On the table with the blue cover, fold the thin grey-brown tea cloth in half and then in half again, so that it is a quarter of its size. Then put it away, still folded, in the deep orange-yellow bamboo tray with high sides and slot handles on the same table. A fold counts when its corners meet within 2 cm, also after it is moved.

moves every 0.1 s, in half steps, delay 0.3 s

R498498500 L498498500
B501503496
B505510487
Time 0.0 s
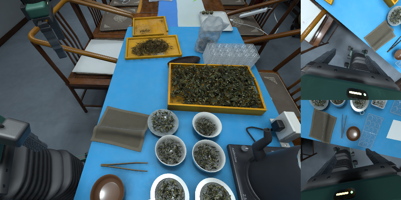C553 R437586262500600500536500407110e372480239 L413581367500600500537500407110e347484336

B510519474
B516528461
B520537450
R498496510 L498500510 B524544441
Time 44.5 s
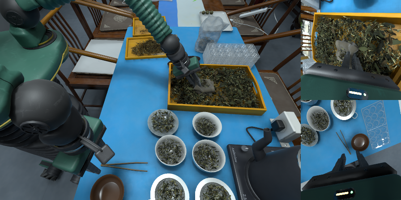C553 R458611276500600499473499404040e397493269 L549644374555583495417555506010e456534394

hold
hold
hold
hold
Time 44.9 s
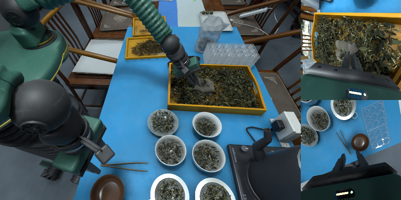C553 R458611276500600499473499404040e397493269 L549644374555583495417555506010e456534394

hold
hold
hold
hold
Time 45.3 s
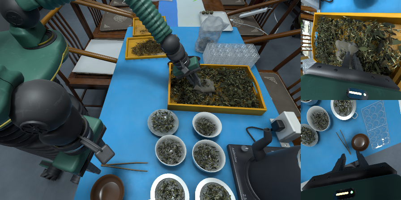C553 R458611276500600499473499404040e397493269 L549644374555583495417555506010e456534394

hold
hold
hold
hold
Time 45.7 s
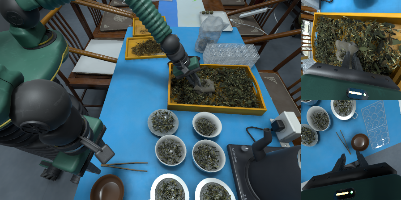C553 R458611276500600499473499404040e397493269 L549644374555583495417555506010e456534394

hold
hold
hold
hold
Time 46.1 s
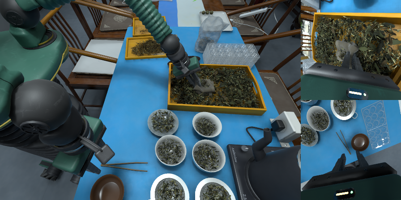C553 R458611276500600499473499404040e397493269 L549644374555583495417555506010e456534394

hold
hold
hold
hold
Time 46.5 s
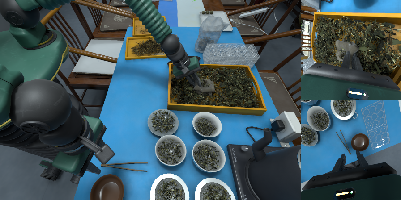C553 R458611276500600499473499404040e397493269 L549644374555583495417555506010e456534394

hold
hold
hold
hold
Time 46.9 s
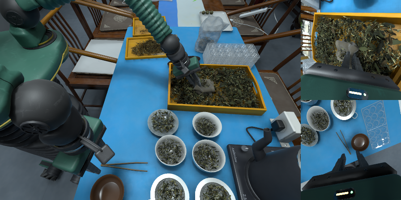C553 R458611276500600499473499404040e397493269 L549644374555583495417555506010e456534394

hold
hold
hold
hold
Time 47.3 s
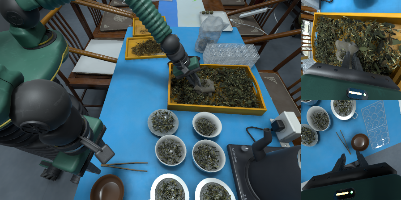C553 R458611276500600499473499404040e397493269 L549644374555583495417555506010e456534394

hold
hold
hold
hold
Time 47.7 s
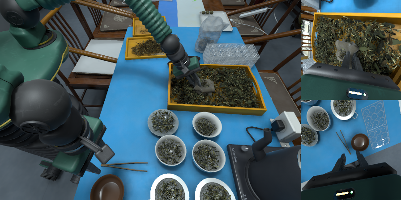C553 R458611276500600499473499404040e397493269 L549644374555583495417555506010e456534394

hold
hold
hold
hold
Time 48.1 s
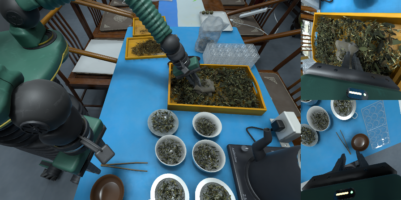C553 R458611276500600499473499404040e397493269 L549644374555583495417555506010e456534394

hold
hold
hold
hold
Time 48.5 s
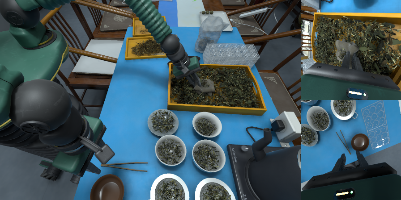C553 R458611276500600499473499404040e397493269 L549644374555583495417555506010e456534394

hold
hold
L496496499502500502510
L494492501502500502519
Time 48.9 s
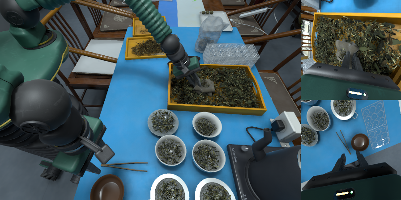C553 R458611276500600499473499404040e397493269 L549644374555583495417555506010e456534394

L492490500
L488490500500500502508
L486490499
L484490501500500500507
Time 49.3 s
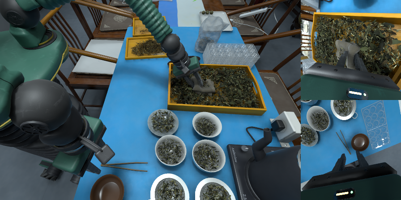C553 R458611276500600499473499404040e397493269 L548644374554584496416554506029e456533395

L482490501
L480488498500500500504
L478484498
L478478500
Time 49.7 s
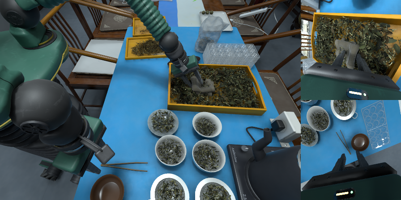C553 R458611276500600499473499404040e397493269 L545642374554584496416554506044e454530394

L477468502502500502500
L475452501501500506507
L465428501500500512500
L455410502499500516520
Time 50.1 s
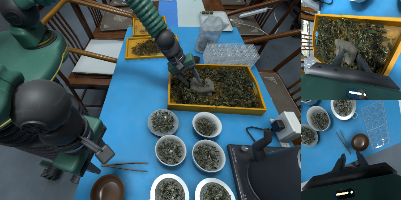C553 R458611276500600499473499404040e397493269 L541638375553584496416554506048e452524393

L443404501501500518500
L437408500501500518526
L433422501501500516500
L433438501501500515521
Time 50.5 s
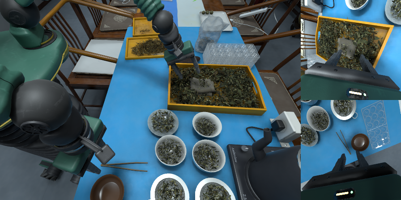C553 R458611276500600499473499404040e397494269 L533622375545589497411545506075e444513403

L441456501500500512500
L453472501500500510500
L473486501e491496513
L490494498e500504510
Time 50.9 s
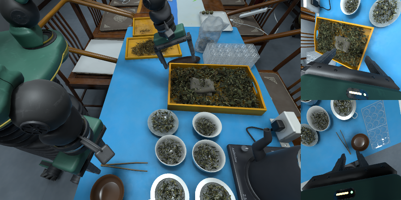C553 R458611276500600499473499404040e397494269 L520608376536593498407537506110e435503406

Le505506505
hold
hold
hold
